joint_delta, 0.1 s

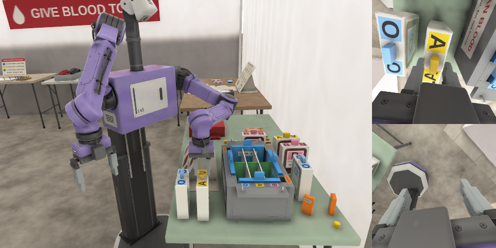R joints 157 -14 -37 124 48 -58 -39, 374 -406 323, 0 0 -100, 0 -100 0, 94. L joints 67 14 102 94 -71 -121 -114, 448 -27 192, 1 0 -100, 78 63 1, 36. Torso joints 780. Base. Camera 1016 -671 724, -66 66 -36, 72 69 -5

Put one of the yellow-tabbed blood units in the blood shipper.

R501499500500500498501500 L481499502495476508489500 T499 B500500500
